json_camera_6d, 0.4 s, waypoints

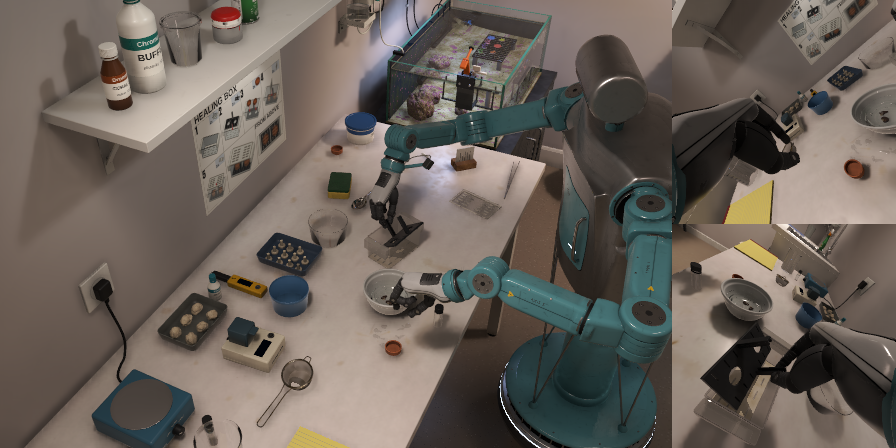R 135 -5 1892, 14 83 53, -70 46 -55, 0, tips 15 37 124, 16 56 125, 6 44 67. L 145 178 1504, -29 67 68, 90 43 -5, 9, tips 15 -30 124, 15 -64 125, 7 -44 74. Base. Camera 1288, -2 -77 -63
{"right": {"position": [0.135, -0.005, 1.892], "rotation": [0.704, 0.297, -0.645, -0.697, 0.464, -0.547], "gripper": 0.000, "thumb": [0.015, 0.037, 0.124], "index": [0.016, 0.056, 0.125], "middle": [0.006, 0.044, 0.067]}, "left": {"position": [0.145, 0.178, 1.504], "rotation": [0.328, -0.602, 0.728, 0.900, 0.433, -0.048], "gripper": 0.009, "thumb": [0.015, -0.030, 0.124], "index": [0.015, -0.064, 0.125], "middle": [0.007, -0.044, 0.074]}, "base": [0.000, 0.000, 0.000]}

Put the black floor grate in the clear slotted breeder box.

{"right": {"position": [0.134, -0.018, 1.882], "rotation": [0.715, 0.509, -0.479, -0.697, 0.461, -0.550], "gripper": 0.000, "thumb": [0.017, 0.054, 0.118], "index": [0.019, 0.040, 0.119], "middle": [0.007, 0.044, 0.063]}, "left": {"position": [0.144, 0.178, 1.504], "rotation": [0.328, -0.602, 0.728, 0.900, 0.433, -0.048], "gripper": 0.009, "thumb": [0.015, -0.030, 0.124], "index": [0.015, -0.064, 0.125], "middle": [0.007, -0.044, 0.074]}, "base": [0.000, 0.000, 0.000]}
